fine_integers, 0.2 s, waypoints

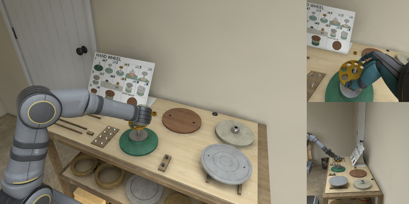R 534 -88 142, 12 54 -83, 97 -24 -2, 46, tips 14 2 104, 13 84 102, 5 38 53. Base. Camera -71 -422 701, 77 33 -55, 41 -91 2
53422,-8772,14154,-21293,-16519,-6314,4577,1379,216,10387,1295,8354,10202,516,3750,5312,0,0,0

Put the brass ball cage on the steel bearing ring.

53422,-8772,13154,-21303,-16399,-6409,3055,1400,1423,10185,1385,6079,10171,516,3701,5380,-40,-48,-6
